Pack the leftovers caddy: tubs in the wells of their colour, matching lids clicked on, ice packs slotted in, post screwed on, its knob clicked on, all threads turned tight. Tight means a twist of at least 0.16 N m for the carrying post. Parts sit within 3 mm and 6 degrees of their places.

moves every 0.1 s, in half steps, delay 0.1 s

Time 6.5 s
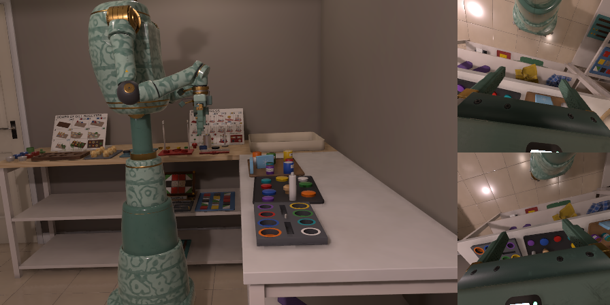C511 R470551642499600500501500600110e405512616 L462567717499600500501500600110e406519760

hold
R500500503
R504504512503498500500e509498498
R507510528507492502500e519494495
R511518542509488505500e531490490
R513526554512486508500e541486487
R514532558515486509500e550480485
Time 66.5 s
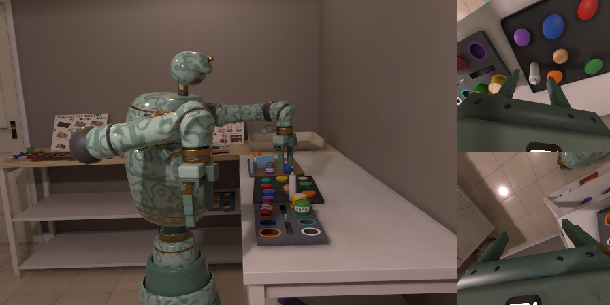C511 R480582460500600500527500596110e411540482 L552592628501600499561500579056e544543703

L487508614
L487508614
L487510614501500502500
L487510614
L487508614501502502500
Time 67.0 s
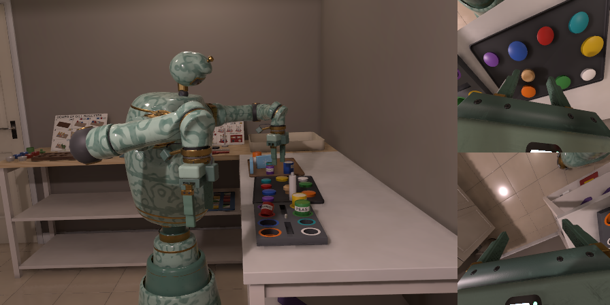C511 R480582460500600500527500596110e411540482 L549595658501600500562500579056e525545729

L487508614
L489508613
L487508614
L487508614500502500500
L489508613
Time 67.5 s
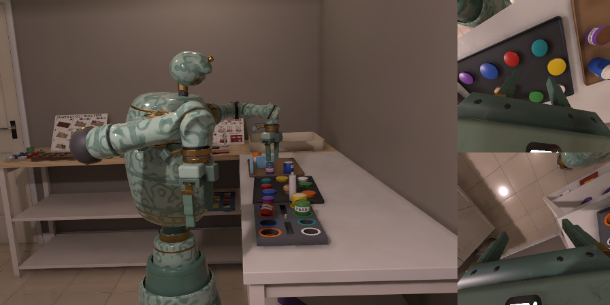C511 R480582460500600500527500596110e411540482 L546597688500600500563500578056e497541746

L489508613
L487508611501500502500
L487508611
L489508610e440498505
L490508611502502499500e446502503
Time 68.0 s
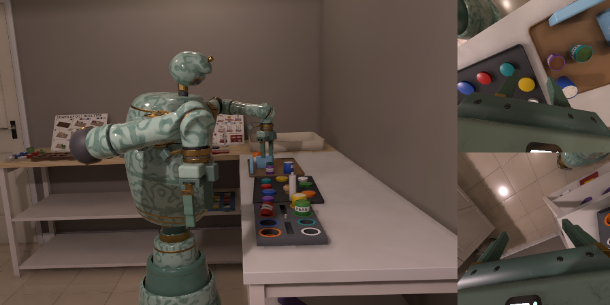C511 R479582460500600500527500596110e411540482 L543599719500600499563501577056e476537750

L490508611e454502501
L487508611e469504500
L487508611501502502500e474508500
L490508611
L490508611
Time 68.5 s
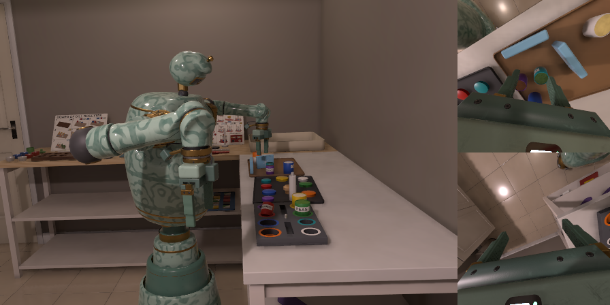C511 R479582460500600500527500596110e411540482 L539602749500600499565501576056e468538750

L490510611
L490512608502502499500e511518501
L490514608
L492520592
L496528558
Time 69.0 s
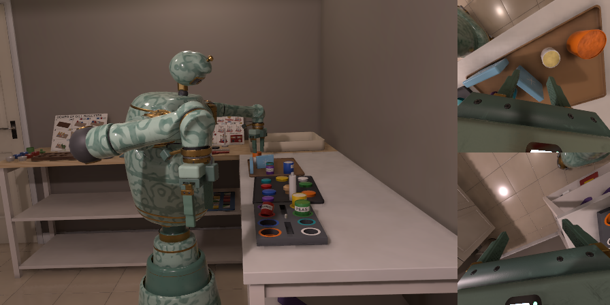C511 R479582460500600500527500596110e411540482 L536605779500600499565501576056e472541750

L498526530
L502514512
hold
hold
L502500499
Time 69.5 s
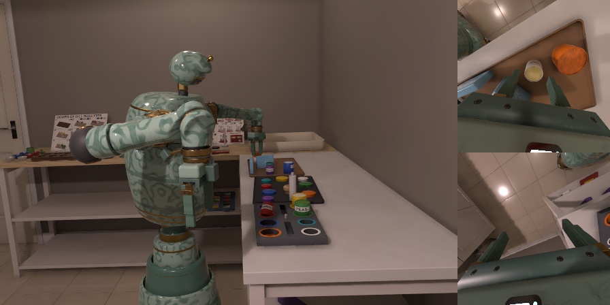C511 R479582460500600500527500596110e411540482 L536610785500600500565500576056e474542750

hold
hold
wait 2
R499500498 L500500497
hold
hold
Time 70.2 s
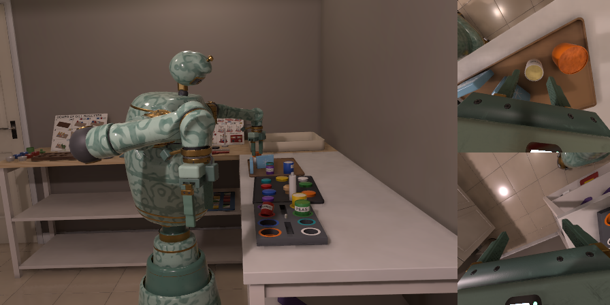C511 R479582460500600500527500596110e411540482 L536610784500600500565500576056e474542750

hold
L500522500
L500544500
L500544500
L500532500
L500516500
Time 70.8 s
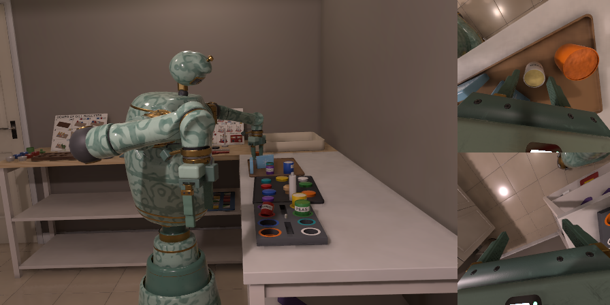C511 R479582460500600500527500596110e411540482 L536618784500600500565500576056e476543750

L500504500
hold
L500500500500502500460
L500500500500500500460
L500500500500500500460
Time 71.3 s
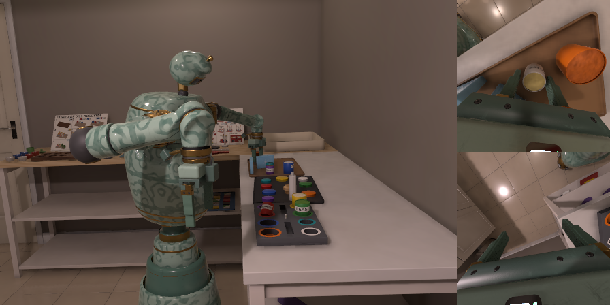C511 R479582460500600500527500596110e411540482 L536619784500600500565500576039e476543750

L500500500500500500490
L498496501500500500490
L498480501500500500490
L500464500e487502500
L499456498
L499458498
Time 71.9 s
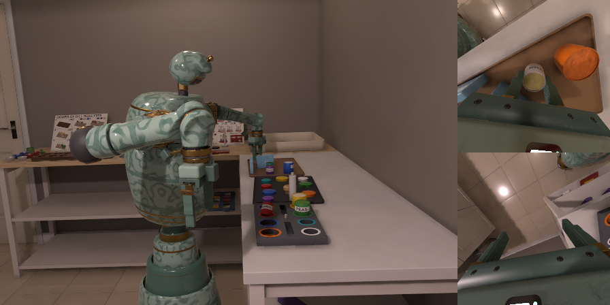C511 R479582460500600500527500596110e411540482 L536614784500600500566500576039e474543750

L500474500
hold
hold
hold
L500474497
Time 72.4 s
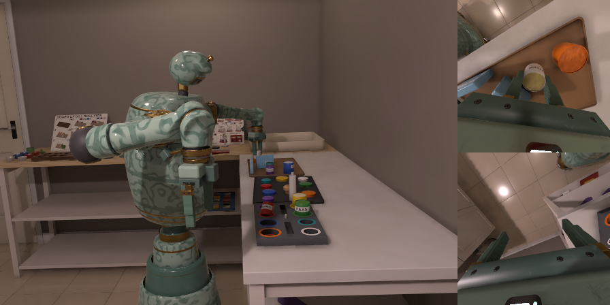C511 R479582460500600500527500596110e411540482 L536610784500600500566500576039e474542750

L501448489
L505432465
L509432438
L513452412
L515474398e489490499
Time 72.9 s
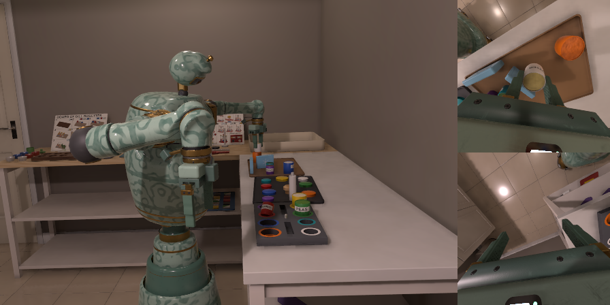C511 R479582460500600500527500596110e411540482 L538595774500600501565499576039e469538750

L518488392e497498500
L517492391
L518494390
L518496390
R502500499 L518494390
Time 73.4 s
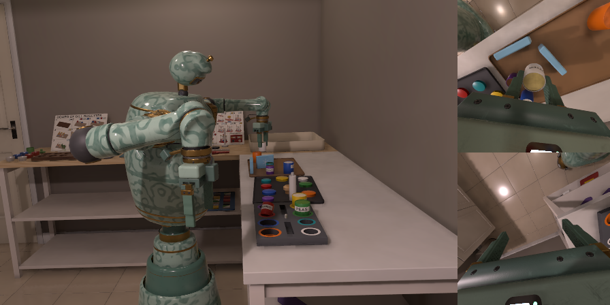C511 R479582460500600500527500596110e411540482 L543592746500600501566499576039e471536750

L517494388e538506500
L517496388
L518494390
L518494390500500500500
L517494391
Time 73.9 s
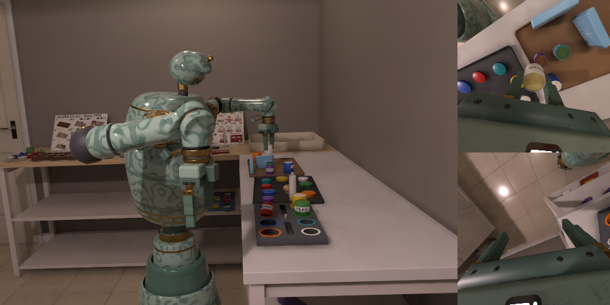C511 R480582460500600500527500596110e412540482 L547591716500600501565500576039e485537749

L517494391
L517494391
L518494392
L517494391
L517494391
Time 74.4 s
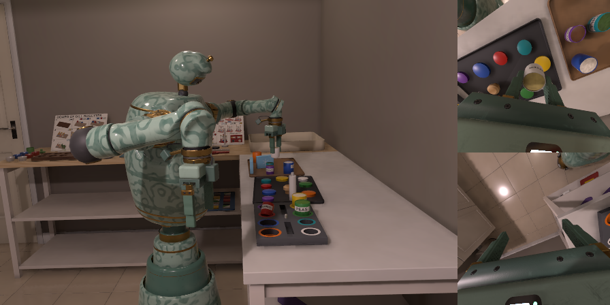C511 R480582460500600500527500596110e412540482 L552590686500600501565500576039e510543740

L518494392e592514438
L518494392
L518492392
L517494394499500498500
L515494392
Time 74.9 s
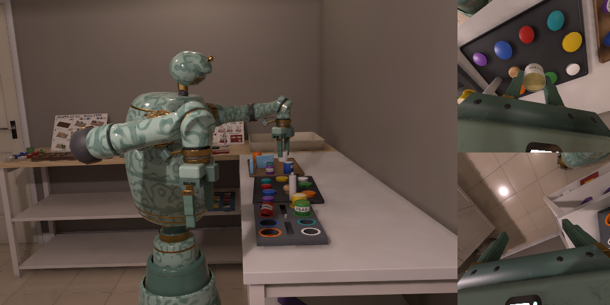C511 R480582460500600500527500596110e412540482 L557588657499600501565500576039e533546720

L517494391
L518492392
L518494392
L518494392499500498500
L519494394e529500396
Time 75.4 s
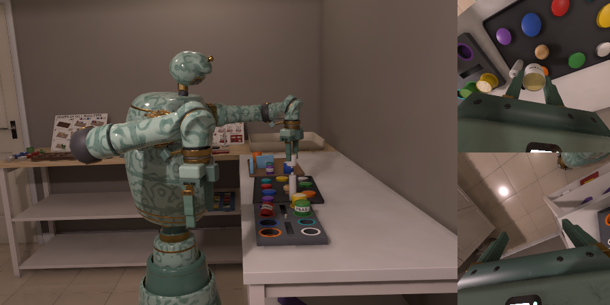C511 R480582460500600500527500596110e412540482 L562587627499600501565500576039e547543693

L519494394e521502395
L518494392e514500393
L518494392
L518494392
L519494394497500497500
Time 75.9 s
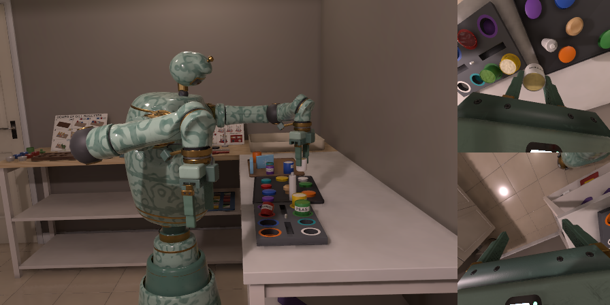C511 R480582460500600500527500596110e412540482 L567586598499600501566500576039e550542663

L519494394
L520492398
L515494418
L510496443
L508498472
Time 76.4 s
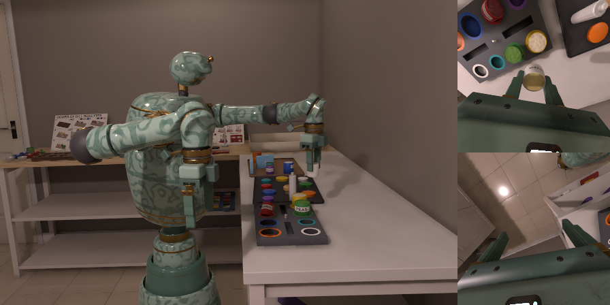C511 R480582460500600500527500596110e412540482 L571584572499600501566500576039e542540636

L505498493
hold
hold
hold
hold
R498498501
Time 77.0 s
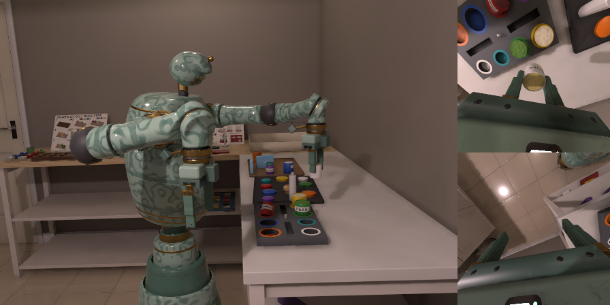C511 R480582460500600500527500596110e412540482 L571584570500600500566500576039e541540635

L501500504
hold
hold
hold
B500497499
B501490497
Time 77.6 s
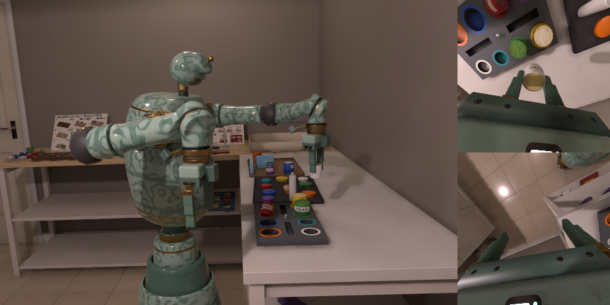C511 R480582460500600500527500596110e411540481 L572584570500600500566500576039e541540634

B501480493
B501470490
B501462488
B502457486
B502455485
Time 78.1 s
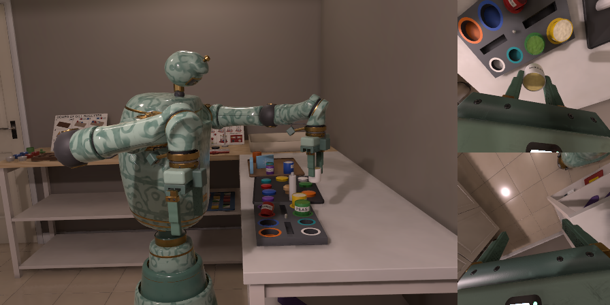C511 R470582444500600500530500595110e402540466 L566584551500600500568500573039e537540614

B501457486
L498498501 B501462487
B501469489
B501478492
B501488496
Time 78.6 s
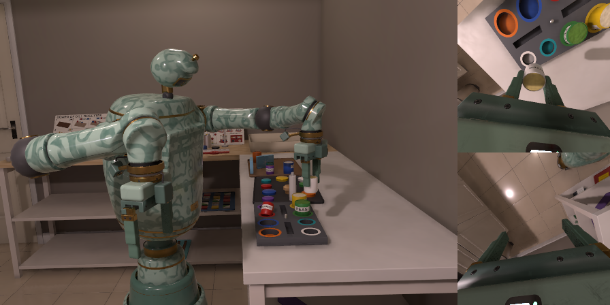C511 R457582423500600500535500594110e390540450 L557584526500600500571500570039e532540592

hold
hold
hold
hold
hold
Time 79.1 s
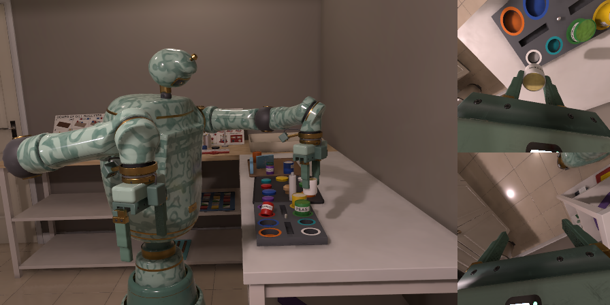C511 R456582422500600500535500594110e390540449 L557584524500600500572500570039e532540591

hold
L501524504
L501554504
L501582504
L500594503
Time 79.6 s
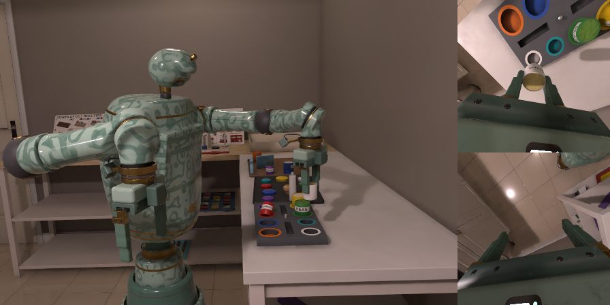C511 R456582421500600500535500594110e390540449 L557592524500600500572500570039e533546592

L498582501
L497560500
L497532500
L500512500
hold
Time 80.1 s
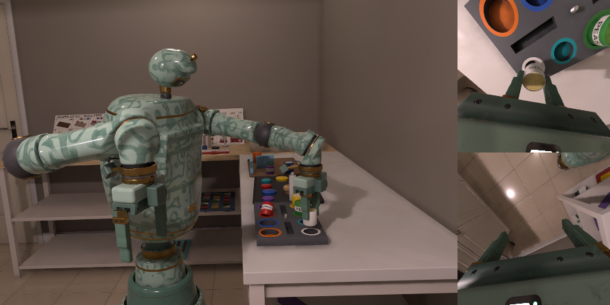C511 R456582421500600500535500594110e390540449 L557609524500600500572500570039e532554592

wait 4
L498498501
hold
hold
L499508498
L500518497
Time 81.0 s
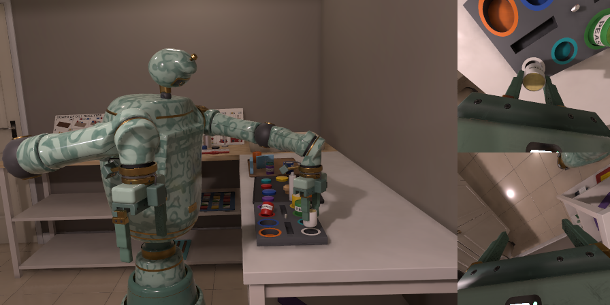C511 R456582422500600500535500594110e390540449 L557610524500600500572500570039e531555592

L500520497
L500520500
L498520501
L498520501
L500520500
